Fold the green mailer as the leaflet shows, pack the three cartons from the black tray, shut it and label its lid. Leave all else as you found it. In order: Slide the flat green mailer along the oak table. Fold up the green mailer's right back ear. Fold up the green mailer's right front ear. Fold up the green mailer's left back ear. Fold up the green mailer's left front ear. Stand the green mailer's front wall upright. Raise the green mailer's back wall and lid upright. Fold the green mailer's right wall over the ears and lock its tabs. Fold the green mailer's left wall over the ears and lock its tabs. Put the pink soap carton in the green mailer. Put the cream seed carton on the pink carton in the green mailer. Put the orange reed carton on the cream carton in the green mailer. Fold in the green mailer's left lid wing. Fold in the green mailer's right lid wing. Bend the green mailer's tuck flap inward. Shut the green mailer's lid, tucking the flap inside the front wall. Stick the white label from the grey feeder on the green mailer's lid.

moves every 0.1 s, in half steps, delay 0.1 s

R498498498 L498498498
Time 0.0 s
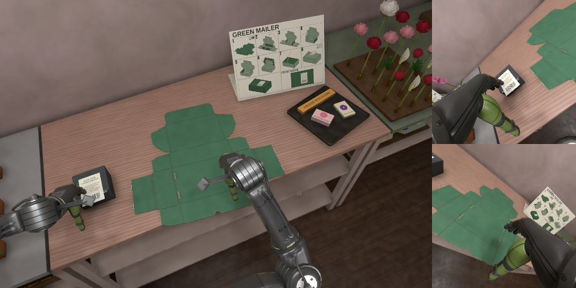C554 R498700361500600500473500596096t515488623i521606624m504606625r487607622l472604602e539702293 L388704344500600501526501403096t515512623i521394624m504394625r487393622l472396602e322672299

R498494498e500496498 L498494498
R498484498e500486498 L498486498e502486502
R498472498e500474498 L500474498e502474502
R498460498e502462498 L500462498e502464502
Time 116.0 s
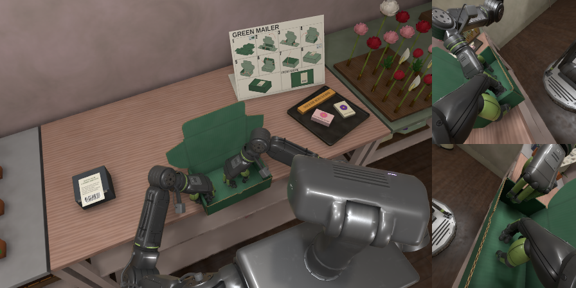C554 R507744384515599504403515479023t515528624i523565625m506566625r490540566l478539559e590717368 L476737365499600499407499464007t515464623i523442624m506443622r489455558l478458551e436720294

Ri503514503
Ri503515503
hold
L504492502t503467484i498511496m499513494r500501499
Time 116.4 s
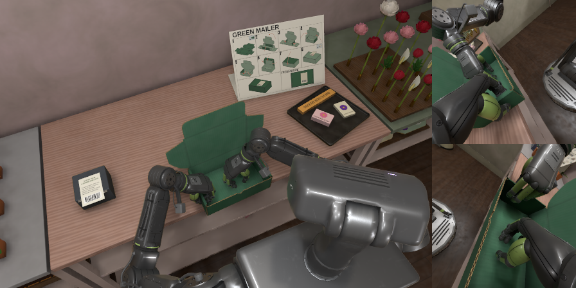C554 R507744384515599504403515479023t515528624i524565625m506566625r490540566l478539559e590717368 L476737365499600499407498464005t515464623i523443623m506444622r489455558l478458551e436720294

L504488502
Ri502516503 L502484502
L502482502t503467484m501512493r501501499
Lm501513492
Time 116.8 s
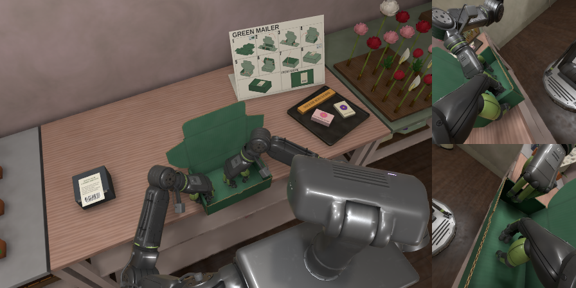C554 R507743384515599504403515479023t515528624i524565625m506566625r490540566l478539559e590717368 L476736364499600499407499463004t515463623i522443624m506444623r490456557l478459551e436720295

L504486502i499512495r500501499
Ri503517502
Ri503518502
hold
hold
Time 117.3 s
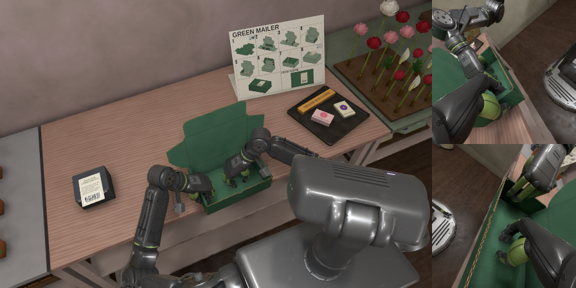C554 R507743384515599504403515479023t515528624i524565625m506566625r490540566l478539559e590717368 L476736365499600499407499463004t515463623i524444624m505444623r489456557l478459551e436720295

Ri503518503 L504498502t502471486i498510496m500512493r500500499
Ri503519503 L504508502t501477490i498507497m500509495
L504512502t501481493i499505498m501507496
L504518500t500483494i499503499m501506497
L504526500t500485495i500502500m500505498
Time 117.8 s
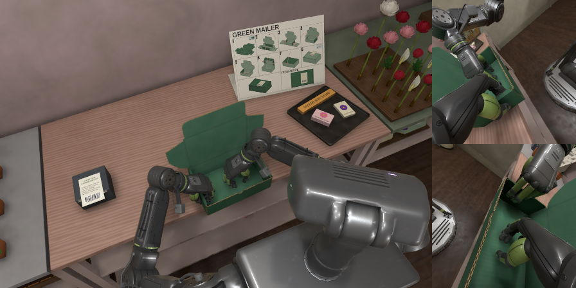C554 R508743384515599504403516479024t515528624i524566625m506567625r490540566l478539559e590717368 L476737365499600500407499463004t515464624i523444624m506445623r490456556l478458551e436720294

L504532500t499486495i500501500m499504498
Ri503518502 L502536500t502486495m499501500
L502536498t502486495
L502534498m500499501
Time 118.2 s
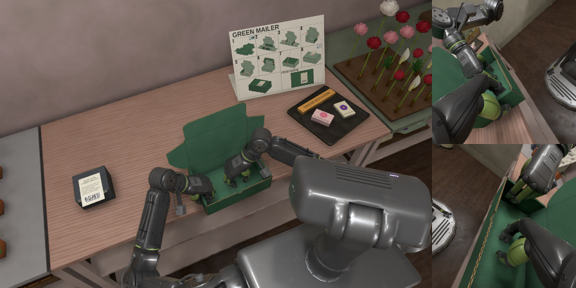C554 R508743384515599504403515479024t515528624i523567625m506567626r490540566l478539559e590717368 L476738365498600502407499464006t515466624i523444624m506445623r490457554l478458551e437721293

Lt501486496
Rm500499499 Lt501486496
hold
Lt501486496
hold
R508522499 Lt501484495m500501499
R514486499498502498500 L502524500494500498500t502478492i499504498m500504498
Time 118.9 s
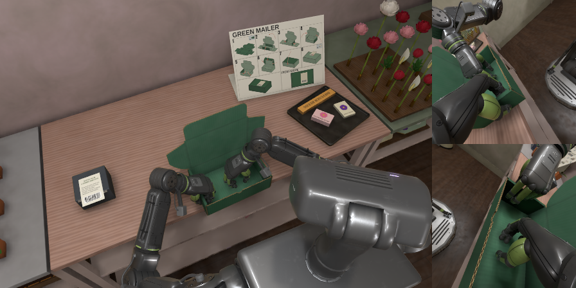C554 R508743384515599504403516479024t515528624i524568625m506566625r490540566l478539559e590717368 L476738365498600503407499464007t516467624i523444624m506445623r490457554l478458551e437721293

R518442497496502502500 L502516502496500500500t502477492
R514406499498502506500i501500500 L502508502
R518396501499504508500i498487499 L502504502498498500500i499505498
R538414501499510508500i497484498 L500504504t501481493i499507498m500505498
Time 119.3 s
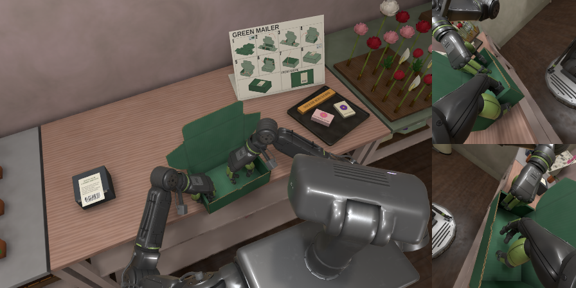C554 R512727384511599502402511481029t515528624i526578627m506566625r490540566l478539559e592713372 L476738366497600503407498464005t517463624i523442624m506444623r490456555l478458551e437721294

R560436502499518508500t500492500i498496498m500508500 L497504510t500482493i499508497m500506497
R579458504499526508500t500487500i499508499m500513501 L490504529496502498500
R587476510499532508500 L485504547498506500500
R584488518500534506500m500507500e576508472 L482504555498506500500
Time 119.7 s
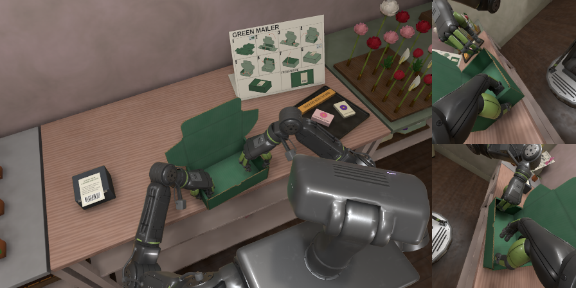C554 R530717385504600500400504503047t515516624i524578625m506578626r490540566l478539559e607712370 L474738375497600503406498466005t517463624i523442624m506445623r490456555l478458551e438719300

R574494525500534502500t500497500 L484504551498504500500
R566494525500534500500 L490504531
R562494526500534500500 L495504508
R562496526502536500500
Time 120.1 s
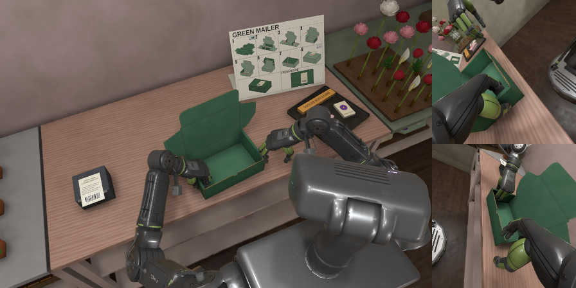C554 R544716391503600499404503529050t515514624i524579625m506579625r490540566l478539559e620712365 L472738380497600502405498467005t517463624i523442624m506445623r490456555l478458551e439716306

R560496524502534500500
R537496515500520500500 L498504498
R512498505
hold
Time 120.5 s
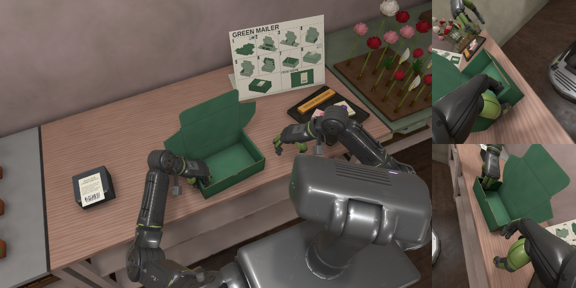C554 R551716394502600499409502541050t515514624i524579625m506579625r490540566l478539559e628711361 L472738381497600502406498467005t517463624i523442624m506445623r490456555l478458551e439716306

hold
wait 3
R500498496
hold
Lt498483493
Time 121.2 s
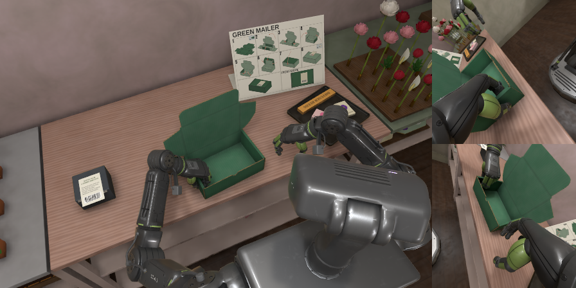C554 R551716394502600499409503541050t515514624i524579625m506579625r490540566l478539559e628711361 L472738381497600502406498467005t517463624i523442624m506445623r490456555l478458551e439716306

hold
hold
L500498498500500500500
hold
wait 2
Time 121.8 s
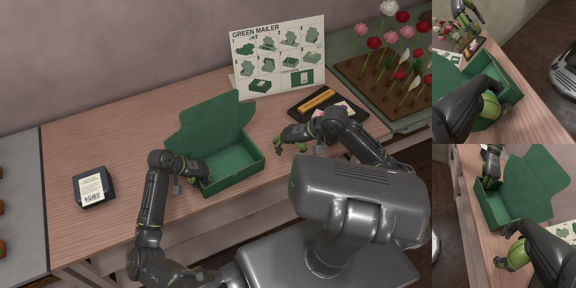C554 R551716394503600499409503541050t515514624i524579625m506579625r490540566l478539559e628711361 L472738381497600502406497467005t517463624i523442624m506445623r490456555l478458551e439716306

R525496508500514500500 Lt499484494i499507497
R550494520502528500500 Lt499493498i499503499m500502499
R560494526502532500500 Lt500501500i500499500m500499500
R560496526500532502500 L500496498t500503500i500497500m500497500
